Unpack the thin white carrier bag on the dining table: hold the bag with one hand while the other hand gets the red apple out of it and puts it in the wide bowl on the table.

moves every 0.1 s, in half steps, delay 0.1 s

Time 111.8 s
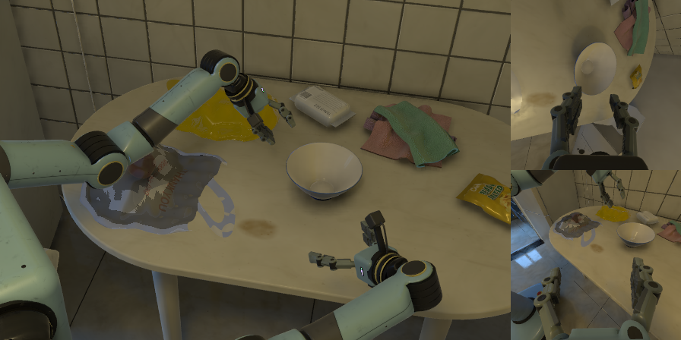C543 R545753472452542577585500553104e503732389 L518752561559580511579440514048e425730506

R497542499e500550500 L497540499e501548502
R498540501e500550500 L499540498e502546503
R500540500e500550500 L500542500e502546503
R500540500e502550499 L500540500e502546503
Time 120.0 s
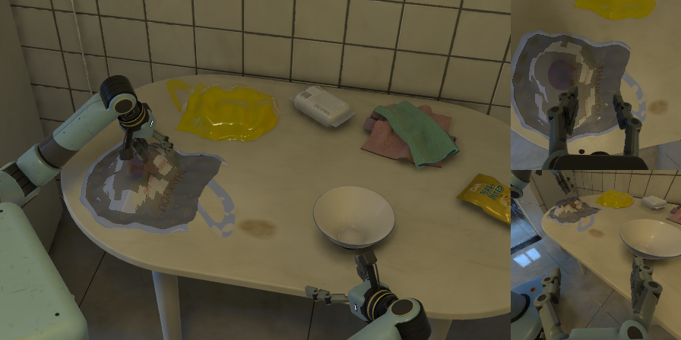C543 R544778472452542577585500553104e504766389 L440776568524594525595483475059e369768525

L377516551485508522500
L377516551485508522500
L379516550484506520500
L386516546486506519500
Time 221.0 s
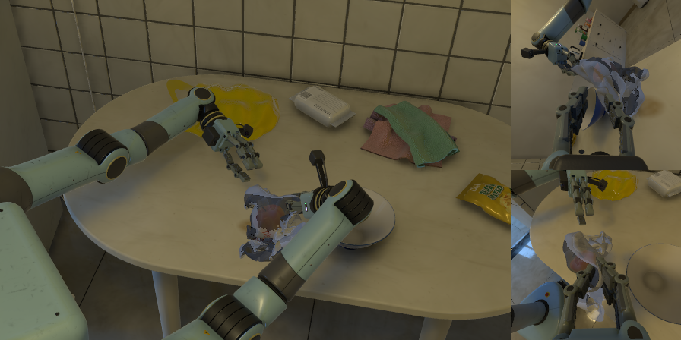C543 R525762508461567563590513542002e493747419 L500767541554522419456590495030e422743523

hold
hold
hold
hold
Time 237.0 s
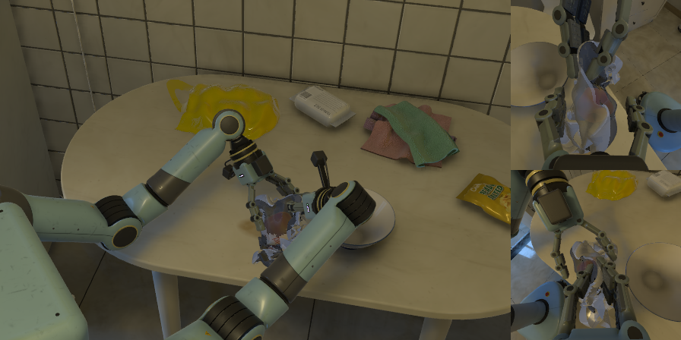C543 R526762508461567563590513542002e494747418 L517773512550572452431500428093e430767498

hold
hold
hold
hold
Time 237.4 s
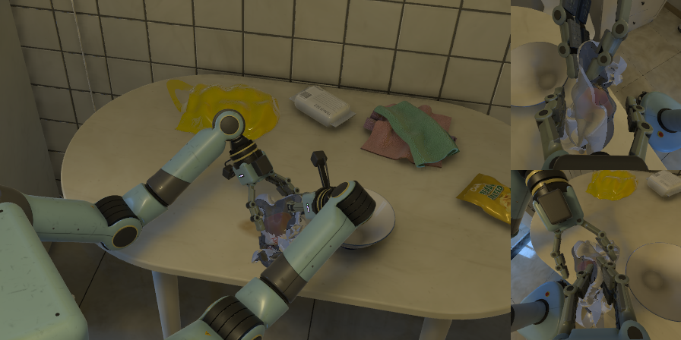C543 R526762508461567563590513542002e494747418 L517773512550572452431500428093e430767498

hold
hold
hold
hold
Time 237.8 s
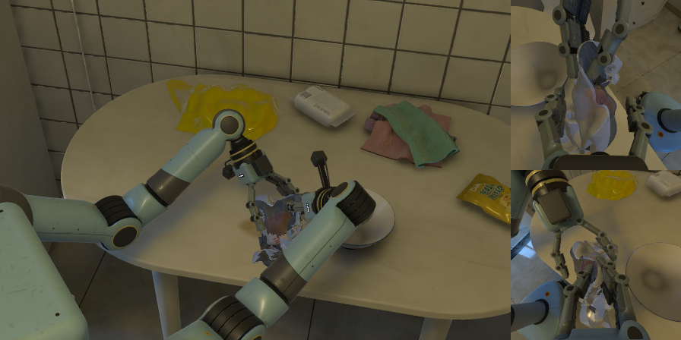C543 R526762508461567563590513542002e494747418 L517773512550572452431500428093e430767498

hold
hold
hold
hold
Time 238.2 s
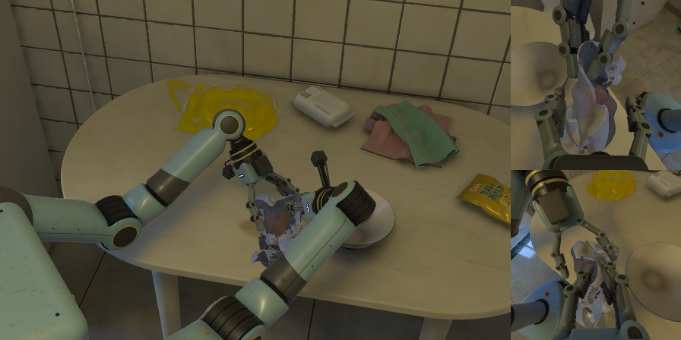C543 R526762508461567563590513542002e494747418 L517773512550572452431500428093e430767498

hold
hold
hold
hold
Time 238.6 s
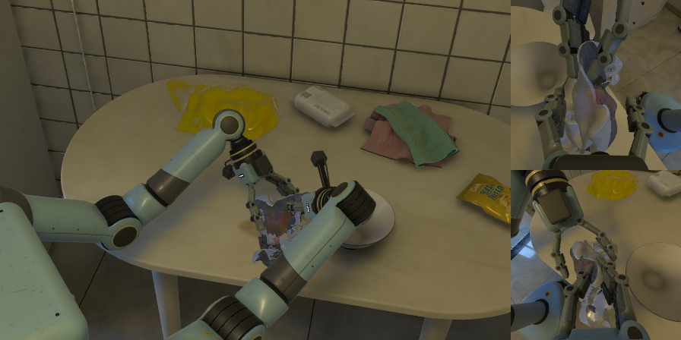C543 R526762508461567563590513542002e494747418 L517773512550572452431500428093e430767498

hold
hold
hold
hold
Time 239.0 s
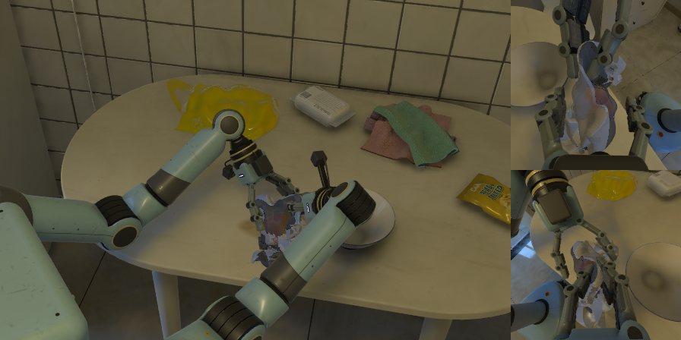C543 R526762508461567563590513542002e494747418 L517773512550572452431500428093e430767498

hold
L499500498500500500503
L496510500500504500500
L493522499500510500505
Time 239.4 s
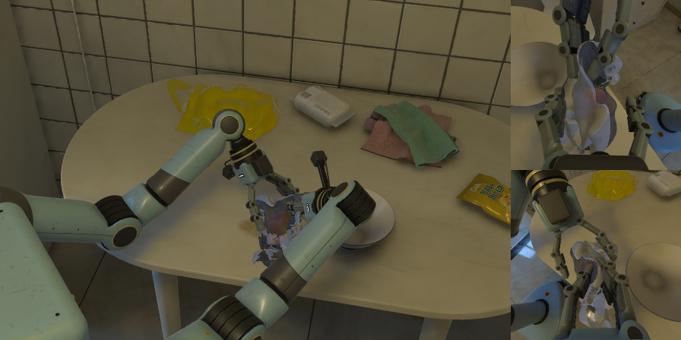C543 R526762508461567563590513542002e494747418 L517773512550572452431500428093e430767498

L491528500500514500500
L495528498500512500500
L499528494500508500500
L504528491500506500496
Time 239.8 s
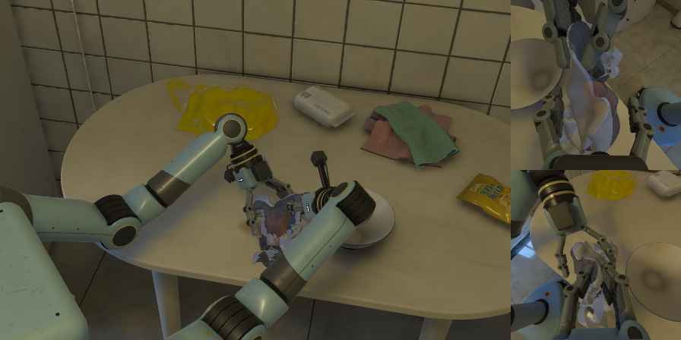C543 R526762508461567563590513542002e494747418 L516778512546572448425500434098e429767498

L508524489
L508520489
L502512492
hold
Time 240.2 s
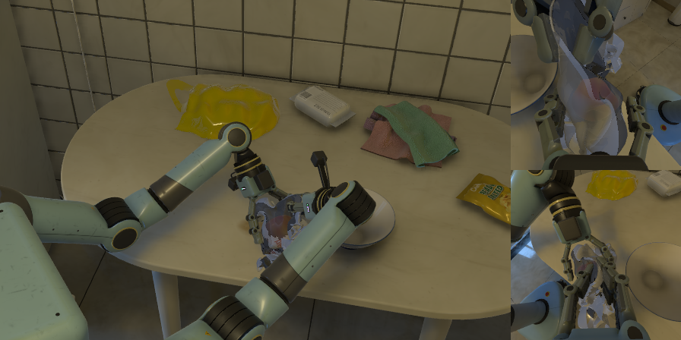C543 R526762508461567563590513542002e494747418 L517783510545572446423500436094e430768497

hold
L500500500500500500489
hold
hold
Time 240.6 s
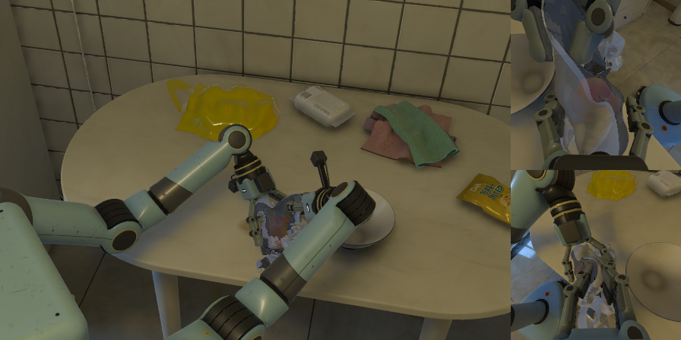C543 R526762508461567563590513542002e494747418 L517784509545572447423500436091e430768496

hold
L497498499500500500489
hold
L499500498
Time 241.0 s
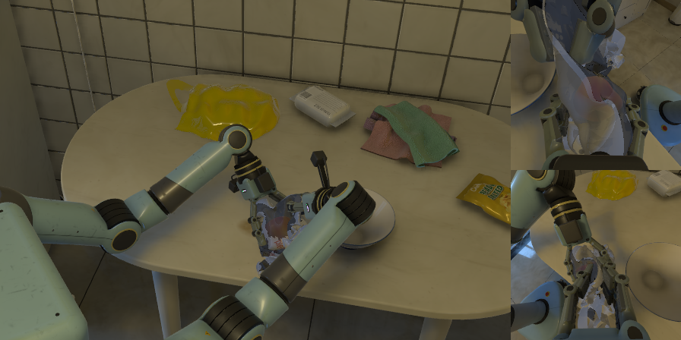C543 R526762508461567563590513542002e494747418 L517784510545572447423500436077e430768496

L499500498500500500497
L499500498500500500490
L499500498500500500490
L500500500500500500490
